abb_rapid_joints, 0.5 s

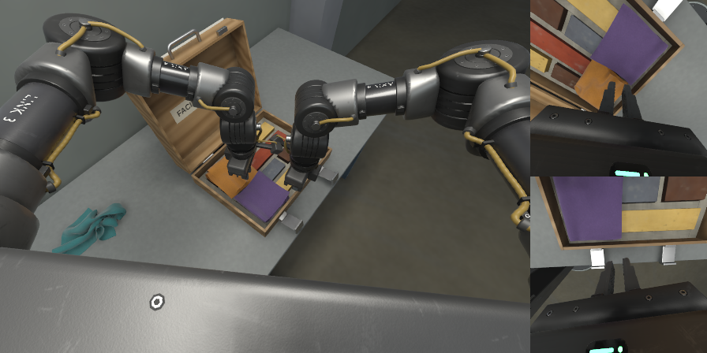R joints 82 6 -110 97 -70 -13 112, 458 -52 154, 5 0 -100, 93 -37 5, 16. L joints 83 13 -111 97 -68 -12 74, 478 98 155, 5 0 -100, -98 17 -5, 14. Torso joints 935. Base. Head 6 60. Camera 116 7 774, 50 5 -87, 10 -100 0
T_ROB_R: MoveAbsJ [82.4,5.9,-109.8,96.5,-70.5,-12.6,111.8], vmax, fine, tool0;
T_ROB_R: g_MoveTo 16.3;
T_ROB_L: MoveAbsJ [83.4,12.5,-110.6,97.5,-68.4,-11.9,74.4], vmax, fine, tool0;
T_ROB_L: g_MoveTo 13.9;
Set_torso [935.4];
Set_base [0.0,0.0,0.0];
Set_head [5.7,60.1];

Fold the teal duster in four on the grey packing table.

T_ROB_R: MoveAbsJ [82.4,5.4,-109.8,96.2,-70.6,-12.5,111.9], vmax, fine, tool0;
T_ROB_L: MoveAbsJ [83.4,12.9,-110.7,97.6,-68.3,-12.0,74.2], vmax, fine, tool0;
Set_base [0.0,0.0,2.6];
Set_head [5.7,60.2];
